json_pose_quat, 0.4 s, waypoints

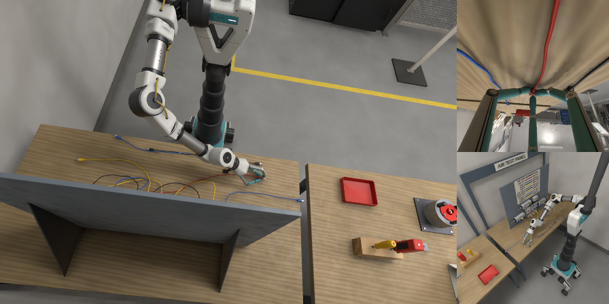R 441 289 814, -6 73 -68, -92 23 32, 11, tips 0 -11 199, 4 9 197, -13 8 199. Base. Camera 911 23 1964, -45 7 -89, -10 99 13
{"arm": {"position": [0.441, 0.289, 0.814], "rotation": [0.199, -0.513, 0.759, 0.348], "gripper": 0.011, "thumb": [0.000, -0.011, 0.199], "index": [0.004, 0.009, 0.197], "middle": [-0.013, 0.008, 0.199]}, "base": [0.000, 0.000, 0.000]}

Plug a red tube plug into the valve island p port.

{"arm": {"position": [0.440, 0.289, 0.813], "rotation": [0.198, -0.512, 0.760, 0.348], "gripper": 0.000, "thumb": [0.000, -0.002, 0.196], "index": [0.004, -0.003, 0.195]}}
